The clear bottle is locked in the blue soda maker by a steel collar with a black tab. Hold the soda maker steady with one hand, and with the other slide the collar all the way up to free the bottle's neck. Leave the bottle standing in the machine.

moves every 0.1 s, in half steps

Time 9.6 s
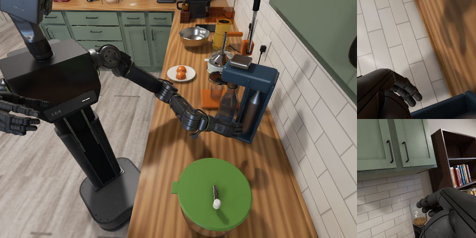C546 R426571325588542520538459417081t513490603i518589604m503590605r489590602l476588586e327600294 L555656388566545561430508571033t513484604i518438605m503438605r490437602l477436592e481653445

L498466532522482485500e454552450
L494466533520482486500e454546450
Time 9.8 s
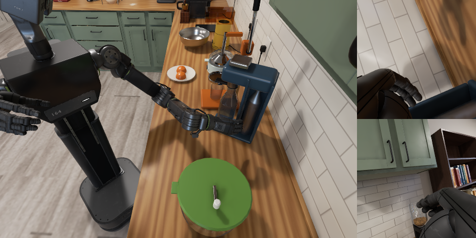C546 R426571325588542520539459417081t513490603i518589604m503590605r489590602l476588586e327600294 L555653390564538566427507568033t513484604i518438605m503438605r490437602l477436592e477657441

L490470531518482488500e463534459
L491476525515486492500e472524466
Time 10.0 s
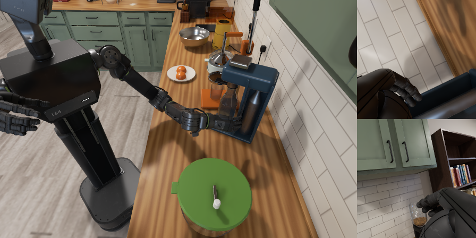C546 R426571325588542520538459417081t513490603i518589604m503590605r489590602l476588586e327600294 L554651393562533571424506564033t513484604i518438605m503438605r490437602l477436592e474661438

L493482521511490493500e481516475
L496488514506494497500
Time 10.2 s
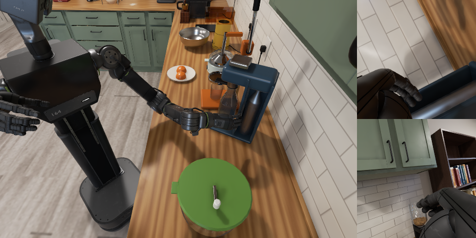C546 R426571325588542520538459417081t513490603i518589604m503590605r489590602l476588586e327600294 L554649395561530574422505562033t513484604i518438605m503438605r490437602l477436592e472662436

L497494508
hold
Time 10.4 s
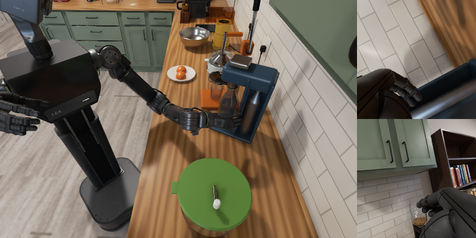C546 R426571325588542520538459417081t513490603i518589604m503590605r489590602l476588586e327600294 L554649395560529574421505562033t513484604i518438605m503438605r490437602l477436592e471663435

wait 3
L498498502
L498496502
hold
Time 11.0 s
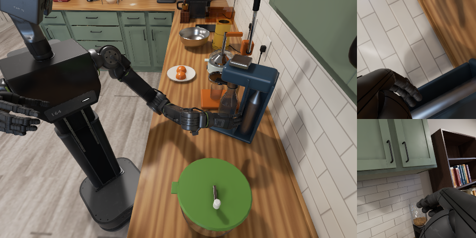C546 R426571325588542520538459417081t513490603i518589604m503590605r489590602l476588586e327600294 L553649395560529574421505562033t513484604i518438605m503438605r490437602l477436592e471663435

hold
hold
L508506513500498500500e493506493
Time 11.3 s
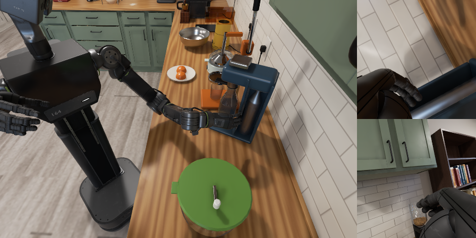C546 R426571325588542520538459417081t513490603i518589604m503590605r489590602l476588586e327600294 L553649395560529574421505562033t513484604i518438605m503438605r490437602l477436592e471663435

L519514525e483510488
L530528534502494500500e476516483
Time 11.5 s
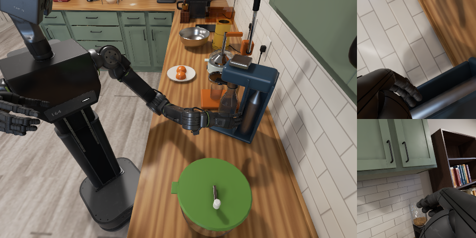C546 R426571325588542520538459417081t513490603i518589604m503590605r489590602l476588586e327600294 L555649397560529575421505561033t513484604i518438605m503438605r490437602l477436592e470663434

L535540539502494502500e471518476
L535554539502492502500e473518476
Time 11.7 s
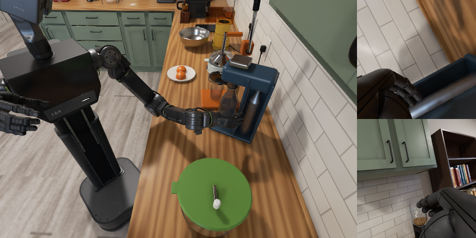C546 R426571325588542520538459417081t513490603i518589604m503590605r489590602l476588586e327600294 L558653400558529576420504560033t513484604i518438605m503438605r490437602l477436592e468665433

L531562536502492502500e482512485
L524570529
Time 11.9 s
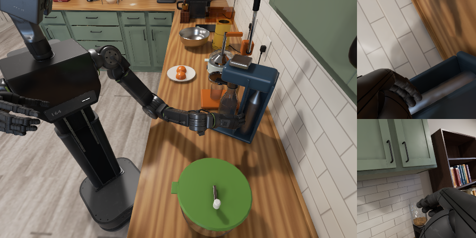C546 R426571325588542520538459417081t513490603i518589604m503590605r489590602l476588586e327600294 L561658403556529578418503558033t513484604i518438605m503438605r490437602l477436592e466666431

L519572523500494502500
L514570518500494502500
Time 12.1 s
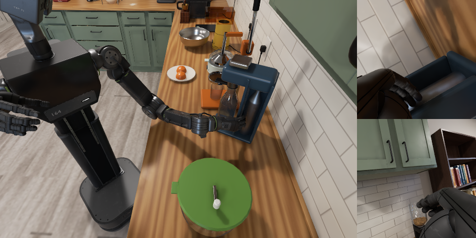C546 R426571325588542520538459417081t513490603i518589604m503590605r489590602l476588586e327600294 L563664405554529579417503556033t513484604i518438605m503438605r490437602l477436592e465667432

L509560511
L503548506500496500500
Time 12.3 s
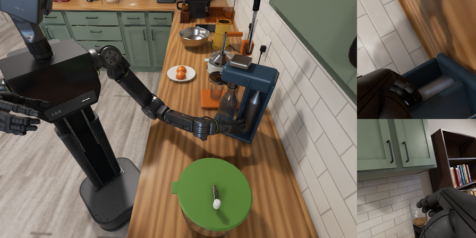C546 R426571325588542520538459417081t513490603i518589604m503590605r489590602l476588586e327600294 L564670406553529580416502555033t513484604i518438605m503438605r490437602l477436592e465667431

L501534504
L499520504
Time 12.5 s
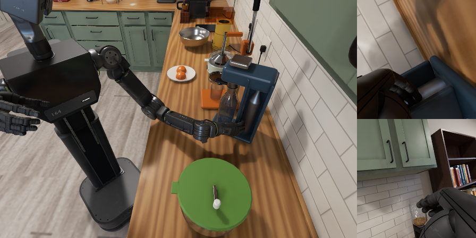C546 R426571325588542520538459417081t513490603i518589604m503590605r489590602l476588586e327600294 L564673406552529580416502554033t513484604i518438605m503438605r490437602l477436592e465667431

hold
hold
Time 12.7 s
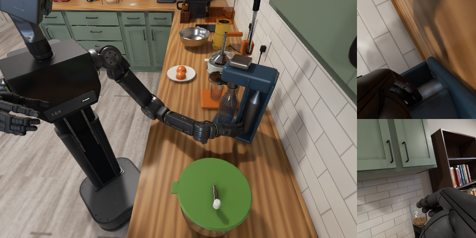C546 R426571325588542520538459417081t513490603i518589604m503590605r489590602l476588586e327600294 L564674407552529580416502554033t513484604i518438605m503438605r490437602l477436592e464667431

hold
hold
R509508511502496502500 Lt500496500i500505500m500505500r500505500l500505500
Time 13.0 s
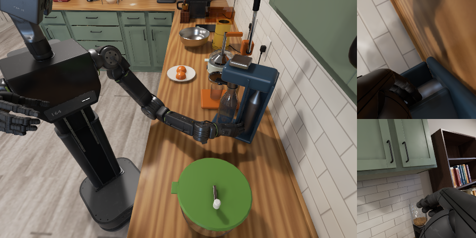C546 R426571325588542520538459417081t513490603i518589604m503590605r489590602l476588586e327600294 L564674407552529580416502554033t513484604i518438605m503438605r490437602l477436592e464667431

R521518523503492504500
R539534537507486509500 Lt500496500i500505500m500505500r500505500l500505500
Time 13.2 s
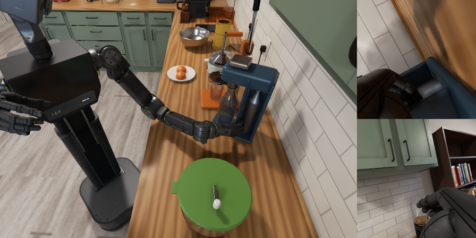C546 R427572326588543522540460418081t513490603i518589604m503590605r489590602l476588586e329600294 L564674407552529580416502554027t513481604i518442605m503442605r490441602l477439592e464667431

R552544549509482511500 Lt500496500i500506500m500505500r500505500l500505500
R561554560510480515500 Lt500496500i500506500m500505500r500505500l500505500
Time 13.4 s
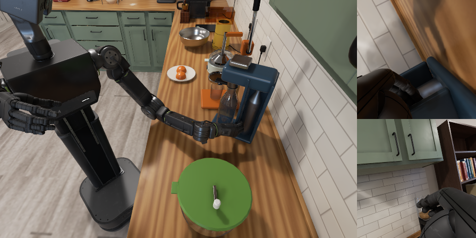C546 R431576330585545527546463419081t513490603i518589604m503590605r489590602l476588586e334601293 L564674407552529580416502554022t513479604i518444606m503444605r490444602l477442592e464667431

R566558567510478515500 Lt500496500i500506500m500505500r500505500l500505500
R567560571512476516500 Lt500496500i500506500m500505500r500505500l500505500
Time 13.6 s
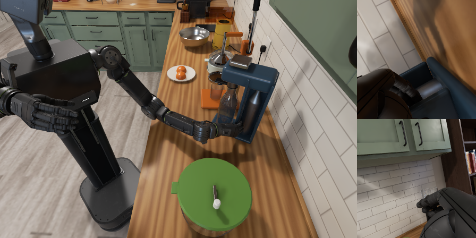C546 R437581336581548534552468421081t513490603i518589604m503590605r489590602l476588586e341602292 L564674407552529580416502554016t513477604i518448606m503448605r490447602l477445592e464667431

R565562573512474516500 Lt499496500i500506500m500505500r500505500l500505500
R565562575512474516500 Lt499496500i500501499m500505500r500506500l500505500
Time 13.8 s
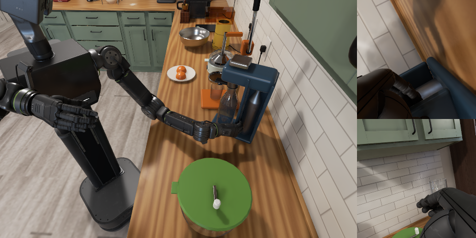C546 R443586342576550542559473424081t513490603i518589604m503590605r489590602l476588586e349605292 L564674407552529580416502554012t513474604i518450606m503450606r490450603l477449592e464667431

R562562577512474514500 Lt500496500m500500499r500501500l500505500
R562562577512476514500 Lt500499500i500503499m500501499r500502499l500505500
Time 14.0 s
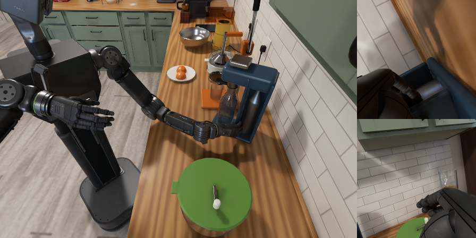C546 R449592348570552549566479428081t513490603i518589604m503590605r489590602l476588586e357607293 L565674406552529580416502554010t512473605i518450605m503451606r489451603l476451592e464667431

R560562579514476514500 L496498501t502483494i499512497m500506498r500504498l501502499
R560562579514476514500 L490498497t504468483i499521491m501511495r501506498l502504499
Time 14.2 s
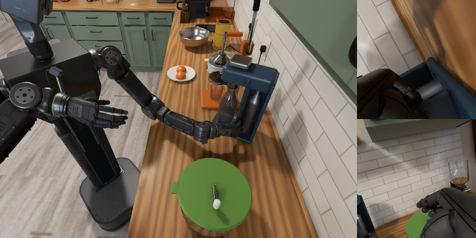C546 R454597355564553556572485432081t513490603i518589604m503590605r489590602l476588586e364610295 L565674406552529580416502554008t513472604i518452606m503451605r489451602l476451592e464667431

R560562579515476512500 L483498492t507459473i498526486m501514493r501507497l502505499
R558562578513476510500 L468498482t506461474r501507497l501504499
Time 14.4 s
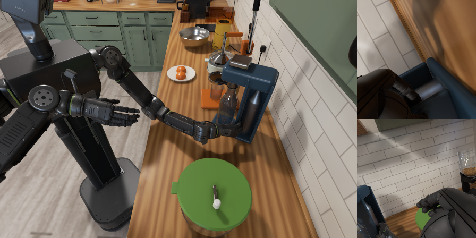C546 R460603362558553563577491437081t513490603i518589604m503590605r489590602l476588586e370613297 L564675406552529580416502554006t512470604i517452606m504452605r489451603l476451593e464667431

R557562576513476510500 L454498470i499526486m500514493r501508497l501505498
R555560576513476508500 L439498456t507461474
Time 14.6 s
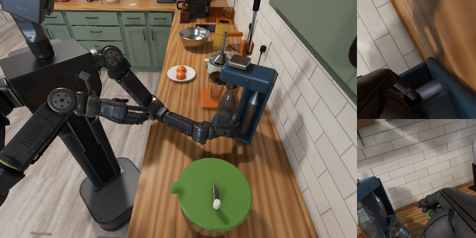C546 R465608369551552568582495442081t513490603i518589604m503590605r489590602l476588586e376617300 L562674405552529580416502554006t513470604i518452606m505452605r489451602l476451592e463668431

R557562574513478508500 L432498447l502505498e464516467
R559564574513478506500 L429498442e461516463
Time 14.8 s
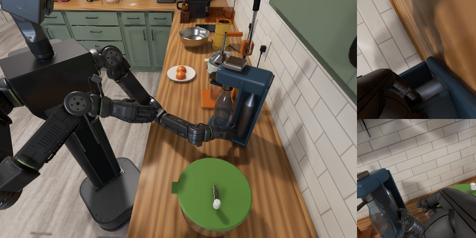C546 R470613376545550574586499448081t513490603i518589604m503590605r489590602l476588586e382620304 L557674401552529580416502554006t513471604i518453606m506452605r490452602l477452592e460670429

R561564575512480504500 L427498440e457514460
R561564573512480500500 L427498442e455514458
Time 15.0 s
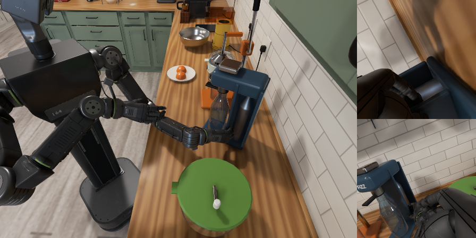C546 R475619382539548578589503454081t513490603i518589604m503590605r489590602l476588586e387624308 L551674397552529580416502554006t513471604i518453605m506453605r490452602l477452592e456671426

R559562572510482497500 L427498444i498525487l501503499
R556560566509486495500 L432500447
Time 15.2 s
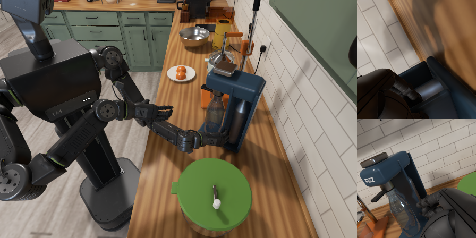C546 R481624389534546582591504459081t513490603i518589604m503590605r489590602l476588586e391627313 L546674392552529580416502554006t513471604i518453606m506453605r490452602l477452592e452672423

R549554557507488493500 L438498451
R540546546505492493500 L447498459
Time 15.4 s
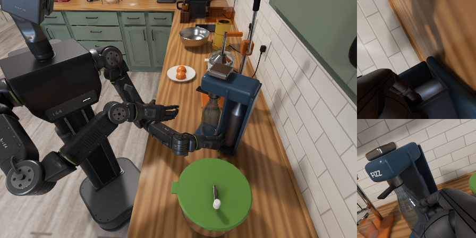C546 R485629394532543584593503463081t513490603i518589604m503590605r489590602l476588586e395630317 L541674389552529580416502554006t513471604i517453606m506453605r490452602l477452592e450673421

R532538534503494492500 L456498466
R523528523503496494500 L465498473
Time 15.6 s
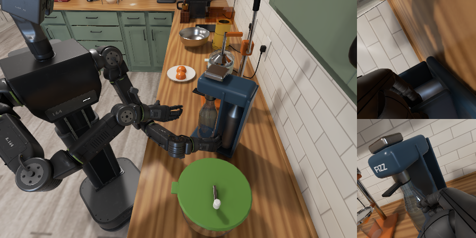C546 R489633398530542586594502466081t513490603i518589604m503590605r489590602l476588586e397632321 L538674386552529580416502554006t513471604i517453606m506453605r490452602l477452592e448673420

R516520516501498494500 L474498480
L482498485
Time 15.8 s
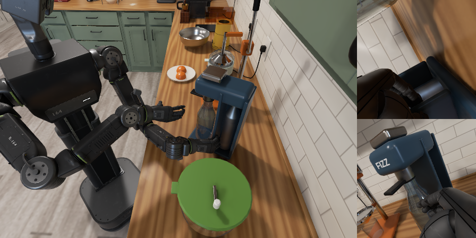C546 R491635400530541586594501467081t513490603i518589604m503590605r489590602l476588586e398633323 L536674385552529580416502554006t513471604i517453606m506453605r490452602l477452592e447673419

hold
hold
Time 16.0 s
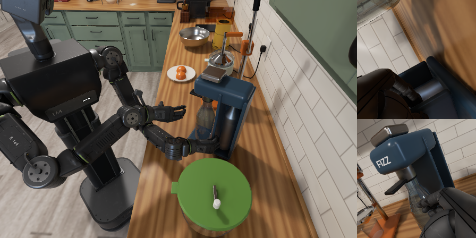C546 R491636400530541586594500467081t513490603i518589604m503590605r489590602l476588586e398634323 L535674384552529580416502554006t513471604i517453606m506453605r490452602l477452592e447673419

hold
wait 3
R492496497
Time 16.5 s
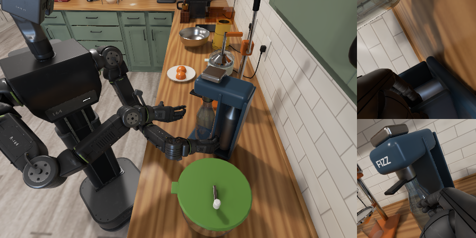C546 R491636400531541586594500466081t513490603i518589604m503590605r489590602l476588586e398634323 L535674384552529580416502554006t513471604i517453606m506453605r490452602l477452592e447673419

R490496497
Ll502503499
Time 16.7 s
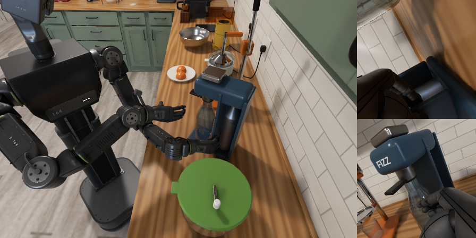C546 R491635400531541586594500466081t513490603i518589604m503590605r489590602l476588586e398634323 L535674384552529580416502554006t513471604i517453606m506453605r490452602l477452592e447673419

hold
hold
R505498509500496500500e514472500 L493500495
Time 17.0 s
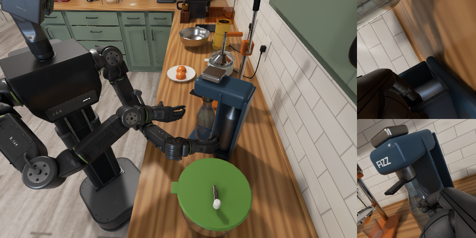C546 R491635400531541586594500466081t513490603i518589604m503590605r489590602l476588586e398634323 L535674384552529580416502554006t513471604i517453606m506452605r490452603l478452592e447673419

R515498520500492500500e528450504 L492500497
R530498534500490500500e544428516 L494500497
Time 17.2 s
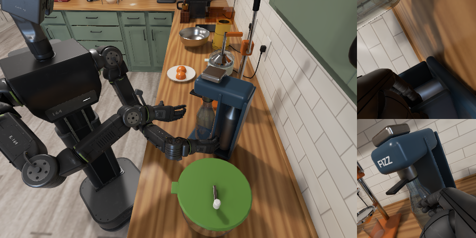C546 R492635401529541587595500468081t513490603i518589604m503590605r489590602l476588586e400630323 L535674384552529580416502554006t513471604i517453606m506452605r490452603l477452592e447673419

R538498545500490500500e548432531 L494502499
R538498547e545450540 L496502499
